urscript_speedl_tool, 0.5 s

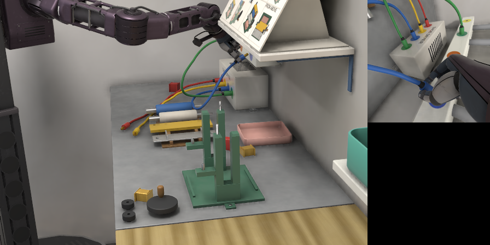R 154 427 1775, 61 78 -12, 0 15 99, 6, tips 12 26 104, 14 51 106, 5 38 53, -9 36 47, -19 35 43. Base. Camera 1447, -2 34 94, 100 5 0

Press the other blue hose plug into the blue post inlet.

speedl(in_tool([-0.007, 0.004, 0.020, 0.00, 0.00, 0.00]), a=5)
rq_move(255)
set_thumb([0.000, 0.000, 0.000])
set_index([0.000, 0.000, 0.000])
set_middle([0.000, 0.000, 0.000])
set_ring([0.000, 0.000, 0.000])
set_little([0.000, 0.000, 0.000])
set_base([0.000, 0.000, 0.000])
